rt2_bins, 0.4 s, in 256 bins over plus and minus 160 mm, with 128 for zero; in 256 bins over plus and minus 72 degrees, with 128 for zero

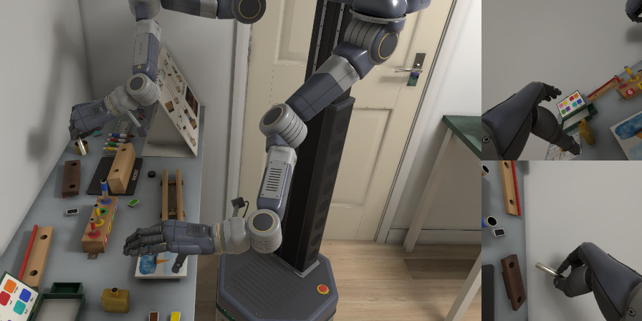R 604 -328 189, 14 -65 -75, 99 2 16, 2, tips 15 35 124, 16 58 125, 7 45 63, -11 42 56, -22 42 51. L 691 147 150, 48 -43 -76, -57 51 -65, 96, tips 15 12 123, 21 -106 124, 4 -106 125, -13 -107 122, -28 -104 102. Base. Camera 1025 670 788, -62 -56 -54, -70 71 7

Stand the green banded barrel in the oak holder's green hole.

0 153 177 123 104 132 162 254 128 128 128 128 128 128 128 128 128 128 128 128 128 128 128 128 128 128 128 128 128 0 128 128 128 128 128 128 128 128 128 128 128 128 128 128 128 128 128 128
